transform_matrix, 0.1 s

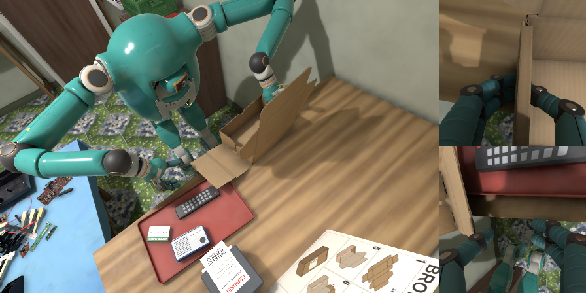R 453 -195 859, 12 50 -86, -2 -86 -50, 50, tips 0 -35 146, 12 33 147, -12 33 146. L 500 276 846, 49 10 -86, 13 -99 -4, 4, tips 0 20 144, 12 -1 145, -12 -1 146. Base. Camera 883 -214 1523, -53 25 -81, 60 78 -16
right matrix: 0.992 -0.016 0.123 0.453 -0.075 -0.863 0.499 -0.195 0.098 -0.504 -0.858 0.859; gripper: 0.050; thumb: 0.000 -0.035 0.146; index: 0.012 0.033 0.147; middle: -0.012 0.033 0.146
left matrix: 0.861 0.127 0.493 0.500 0.090 -0.991 0.098 0.276 0.501 -0.040 -0.865 0.846; gripper: 0.004; thumb: 0.000 0.020 0.144; index: 0.012 -0.001 0.145; middle: -0.012 -0.001 0.146
base: 0.000 0.000 0.000

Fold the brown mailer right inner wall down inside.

right matrix: 0.990 0.005 0.142 0.453 -0.066 -0.866 0.495 -0.168 0.126 -0.499 -0.857 0.875; gripper: 0.051; middle: -0.012 0.032 0.147
left matrix: 0.861 0.128 0.493 0.501 0.091 -0.991 0.099 0.276 0.501 -0.040 -0.864 0.846; gripper: 0.000; thumb: 0.000 0.008 0.140; index: 0.012 0.010 0.138; middle: -0.012 0.012 0.139
